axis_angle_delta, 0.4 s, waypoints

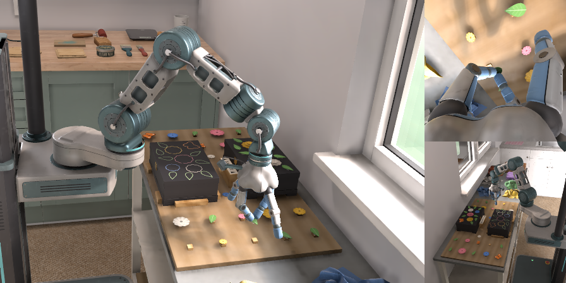R 509 -327 88, 1 0 -100, 95 32 1, 1, tips 0 -9 156, 103 0 153, 0 10 156, -103 0 153. Base. Camera 46 -1431 837, 26 87 -42, 96 -25 7

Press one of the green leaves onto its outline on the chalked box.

position: -2.2 9.4 4.9; rotation: 0.01 0.02 1.00 21.3; gripper: 0.0; thumb: 0.0 0.5 -0.3; index: -0.5 0.0 0.3; middle: 0.0 -0.9 -0.4; ring: 0.5 0.0 0.3
base: 0.0 0.0 0.0
